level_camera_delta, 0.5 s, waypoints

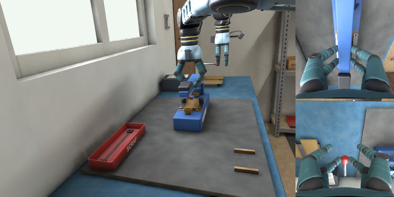R 340 172 1012, 0 100 0, -35 0 -94, 57, tips 19 -37 131, 19 37 131, -19 16 131, -19 -16 131. L 138 191 751, -1 100 0, 93 1 -36, 23, tips 18 19 130, 19 -20 131, -19 -20 131, -19 19 130. Base. Camera 336, -3 30 95, 99 10 0

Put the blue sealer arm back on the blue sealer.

R500500500500500500501t500500500i500500500m500483493r500517493 L506506498499500499486t500477489i500536479m500536479r500465480 B500500500
